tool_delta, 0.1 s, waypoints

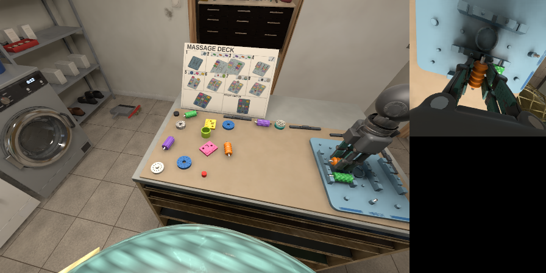R 457 464 328, 1 100 0, -17 1 -98, 28. Camera 538, 0 73 69, 100 0 0

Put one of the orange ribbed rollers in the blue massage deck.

R499499505500500500491
